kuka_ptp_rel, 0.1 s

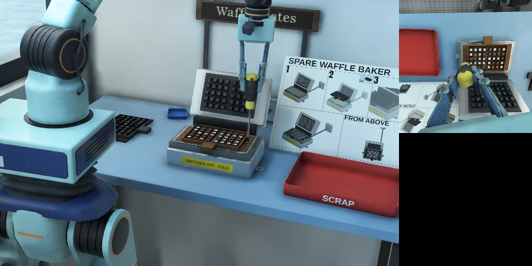R joints 19 39 -33 86 23 62 113, 441 -362 254, -1 0 -100, -17 99 0, 31. Torso joints 431. Base. Camera -1012 -571 713, 90 22 -39, 25 -97 4

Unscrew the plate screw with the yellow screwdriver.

PTP_REL {A1 1.65, A2 -0.31, A3 2.70, A4 -0.24, A5 -2.24, A6 -0.13, A7 -11.37}
GRIP(21.2)
